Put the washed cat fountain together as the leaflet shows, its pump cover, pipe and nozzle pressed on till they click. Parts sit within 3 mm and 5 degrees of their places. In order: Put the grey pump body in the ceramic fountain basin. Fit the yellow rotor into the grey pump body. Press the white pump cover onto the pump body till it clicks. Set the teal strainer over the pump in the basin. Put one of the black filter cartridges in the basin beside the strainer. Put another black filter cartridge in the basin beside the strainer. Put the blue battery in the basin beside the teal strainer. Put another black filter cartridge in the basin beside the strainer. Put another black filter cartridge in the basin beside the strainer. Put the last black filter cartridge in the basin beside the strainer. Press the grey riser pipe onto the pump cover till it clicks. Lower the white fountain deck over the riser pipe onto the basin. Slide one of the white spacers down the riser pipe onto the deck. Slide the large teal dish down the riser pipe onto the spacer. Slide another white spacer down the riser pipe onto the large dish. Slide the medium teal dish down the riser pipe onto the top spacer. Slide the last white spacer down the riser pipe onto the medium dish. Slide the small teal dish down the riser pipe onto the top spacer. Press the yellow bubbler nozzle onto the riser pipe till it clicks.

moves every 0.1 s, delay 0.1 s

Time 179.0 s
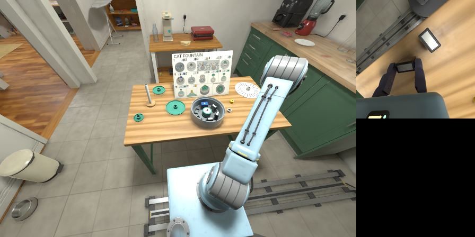C553 R621650363487590459405500530036e582554336

hold
hold
hold
hold
R500492500
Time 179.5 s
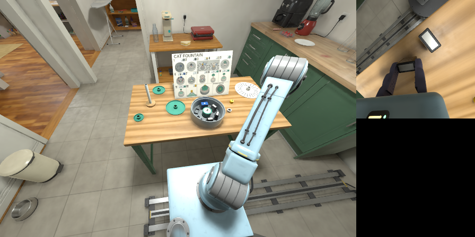C553 R621650363487590459405500530035e582554336

R499481500
R494466500500501500500
R486456501500503501500
R472456502500505501500
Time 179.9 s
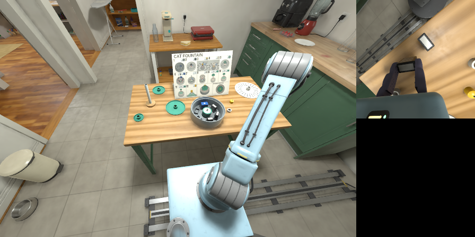C553 R618637363486591460405500532035e578547332

R459464503500508500500
R448474504499510500500
R443485504499511501500
R439493504500512501500
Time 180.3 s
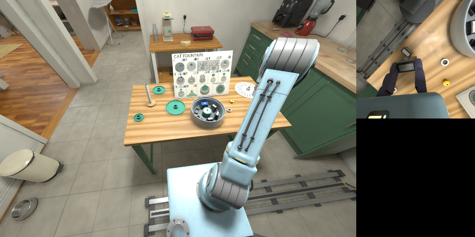C553 R593624365480590462412500547035e565537326

R437497504500512500500
R438499504500512500500
R437501505500512501500
R437501504500512501500
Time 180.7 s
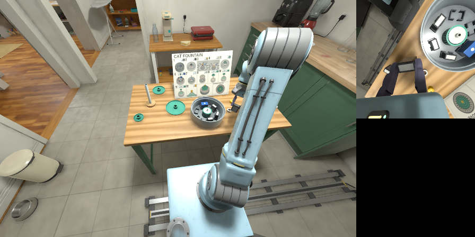C553 R569624367474590466421500561035e553531322

R439502504500512500500
R440506504500512500500
R444511504500511500500
R449519504500510500500
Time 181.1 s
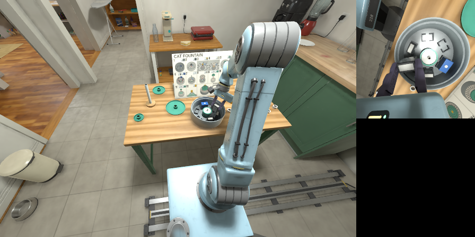C553 R543626369469590471433500574035e543529320

R457527503500508500500
R473531502500505501500
R488531501500503501500
R496525500
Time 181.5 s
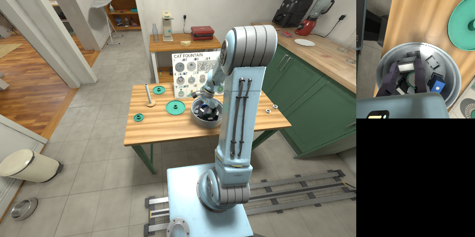C553 R530639369465590473439500580035e538534326

R499516501
R501507500
hold
R500500500
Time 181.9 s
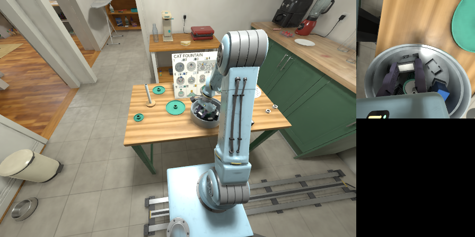C553 R529643369465590473440500580035e538535329

hold
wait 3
R500501500501500499500
R500502500
R500503500
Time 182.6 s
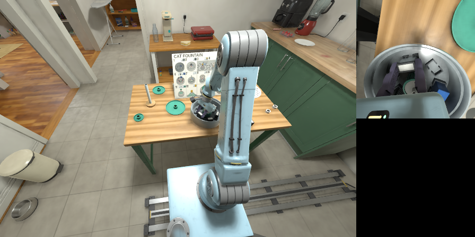C553 R529644369466590474440500580035e538535329

R500503500
R500504500
R500506500
R500508500
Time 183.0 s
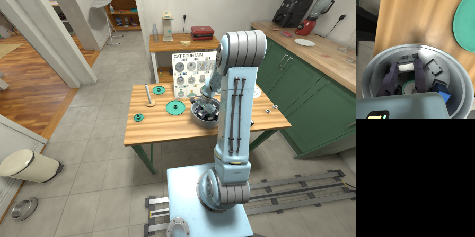C553 R529646369466590474440500580035e538536330

R500509500
R500506500
hold
hold
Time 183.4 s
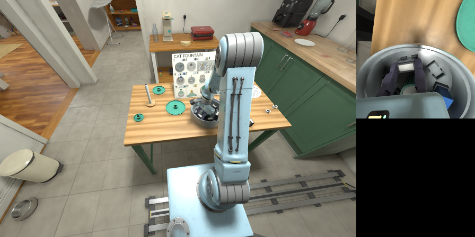C553 R529648369466590474440500580035e538538331

R500502500500500500510
R500502500500500500508
hold
R500500500
hold
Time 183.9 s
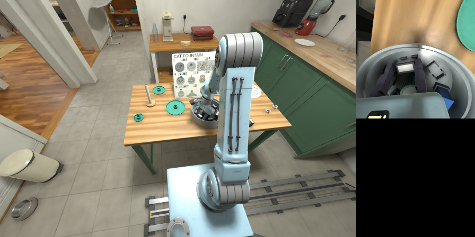C553 R529649369466590474440500580045e538538332

hold
hold
hold
hold
R499491501
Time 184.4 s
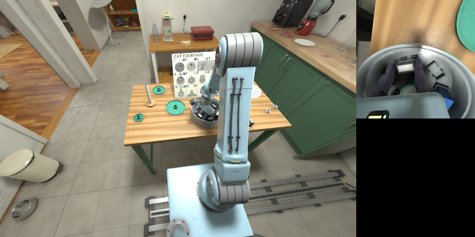C553 R529649369466590474440500580043e538538332

R499482502
R501474501
R506471499500501500500
R523474498500504500500
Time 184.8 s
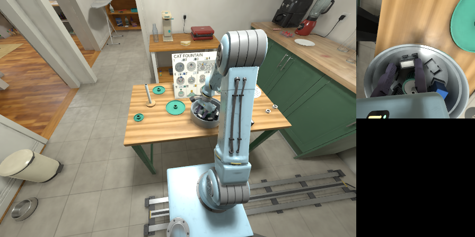C553 R530640370466590474440500580043e538533325

R540482497500507500504
R553490496500509500500
R558496495500509500500
R562501495500510501500
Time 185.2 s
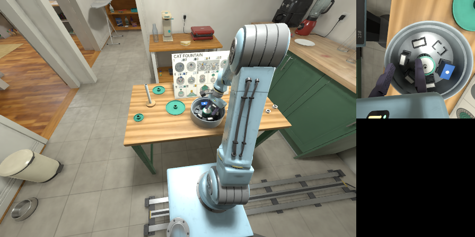C553 R552633368463591479450500587047e547531322

R563503494499510500500
R564504494500510500500
R561505495500510500500
R562506495500510500500
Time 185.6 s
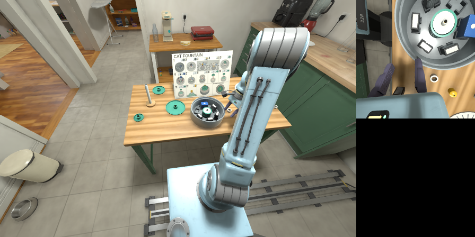C553 R580634366460590485465500594047e561535324

R559505495500509500500
R553506495500509500500
R546507495500508499500
R532509497500505499500
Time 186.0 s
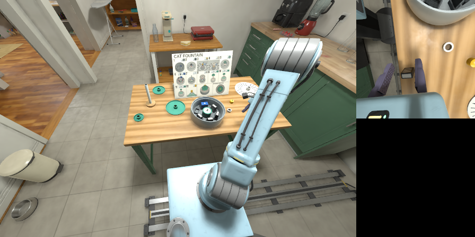C553 R601637363458590489476500597047e573541327

R521510498500503500500
R512512500
R503512500
R499507500
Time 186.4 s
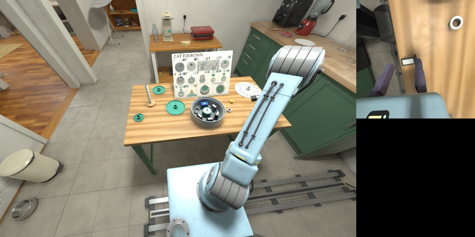C553 R609641363458590491480500598047e578545329

hold
R500500500
hold
hold
R500509499501501500500
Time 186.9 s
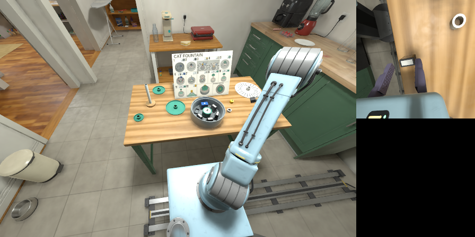C553 R609643363458590491480500598047e578545329

R501517498
R501519498
R500515499
R500509499
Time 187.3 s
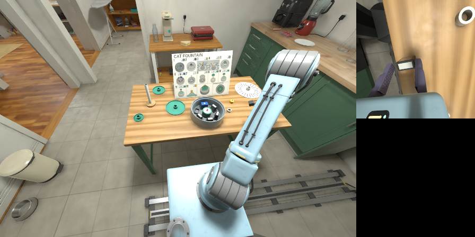C553 R609650362458590492481499598047e580548331

hold
hold
R500500500500500499479
hold
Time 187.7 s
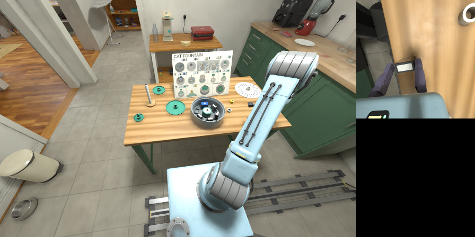C553 R609651362458591492481499598038e580548331

hold
hold
hold
hold
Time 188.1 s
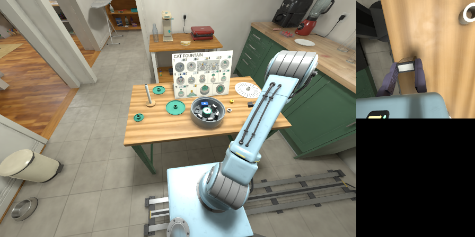C553 R610651362459591492481500598035e580548331

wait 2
R499491500
R498481501
R489469503500502500500
R478462507500505501500
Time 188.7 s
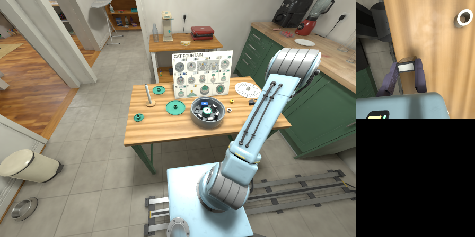C553 R606640363458591493483499599035e577544328

R464464511500508501500
R455473515500510500500
R448481518500511500500
R443486519500512501500
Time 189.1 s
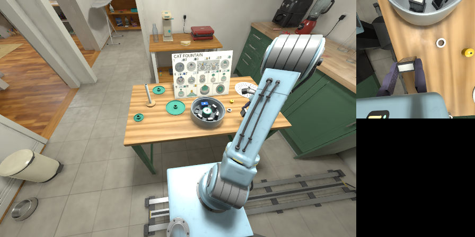C553 R588630369458591499496499600035e563534323

R443492518500513501500
R443494518500513500500
R442495519500513500500
R444497518500512500500
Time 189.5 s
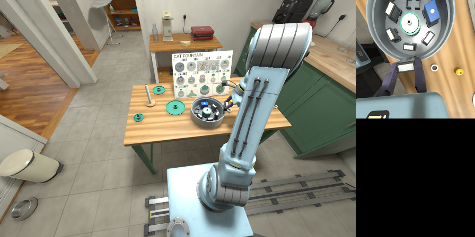C553 R563627377458591507516500599035e549529319

R444500518500512500500
R446505517500512500500
R452514516500510501500
R459523513501509501500
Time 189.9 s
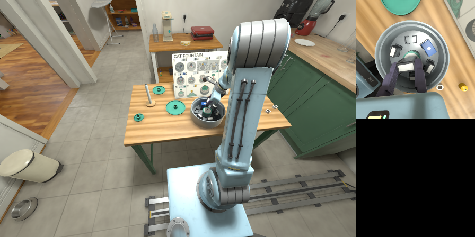C553 R537631386460590514535501594035e537529320

R473530509501506500500
R487530504500503500500
R496525501
R500516500
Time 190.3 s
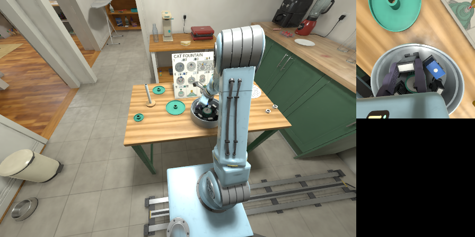C553 R531642387460590516539501592035e534534326

R501507500
hold
hold
hold
hold
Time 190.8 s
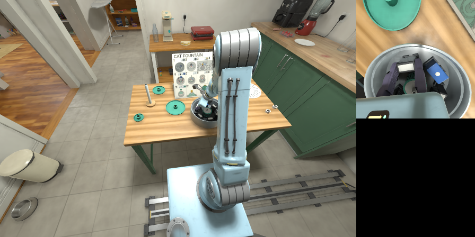C553 R532644387460590516539501592035e534535328

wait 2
R500502500500500499500
R500503500
R500503500
R501503500
R501504500
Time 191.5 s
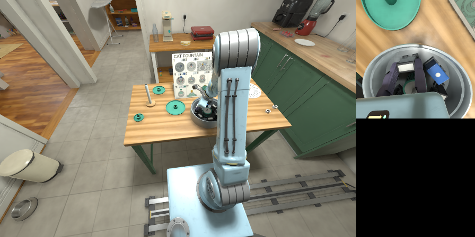C553 R532645387461591516539500592035e534535328

R500506501
R500509500
R500510500
R500506500
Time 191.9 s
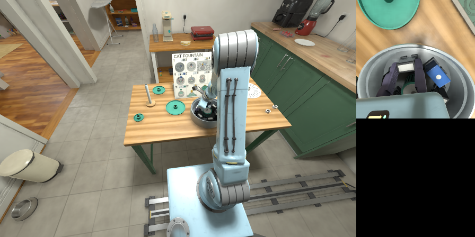C553 R532648387461591516539500592035e534537331

hold
hold
R500502500500500500510
R500502500500500500508
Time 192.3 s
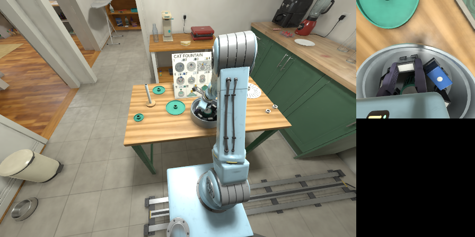C553 R532649387461591516539500592035e534537331

hold
hold
hold
hold
R500492501
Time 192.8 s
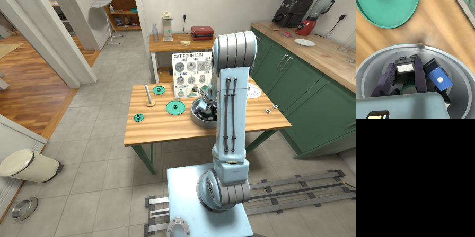C553 R532649387461591516539500592043e534537331

R500483502
R499473501500499500500
R495467502
R481466505501497501500
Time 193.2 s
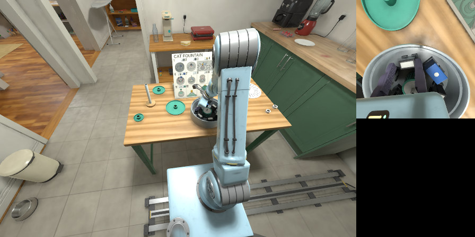C553 R531640388461591516538500592043e533533324

R465468508501494502486
R454471511501491502500
R448475512501490503500
R443478514501490504500
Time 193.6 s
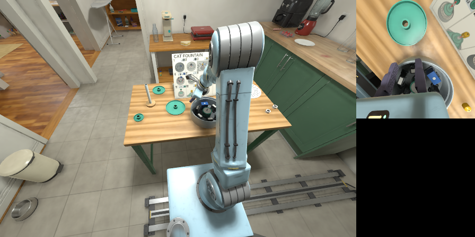C553 R515626392457589513528500596029e527530320

R443481513501490504500
R443482513500490503500
R442482514500490503500
R442483514501490504500
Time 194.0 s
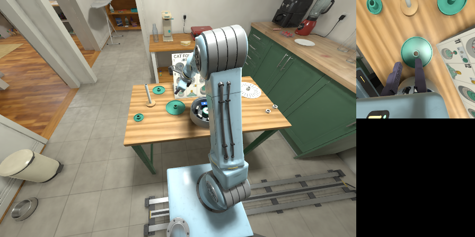C553 R489617398451587506513500599029e519534323

R443483513501490504500
R445484512500490504500
R446485512500490504500
R452488511500491503500
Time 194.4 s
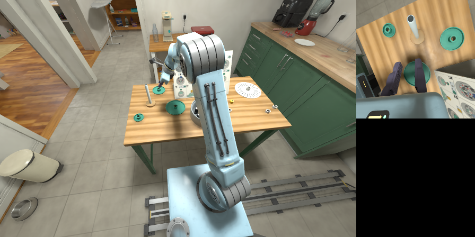C553 R465610404446584498498501600029e510542329

R460491509500493503500
R470497507500495503500
R481504505501497502500
R491509502
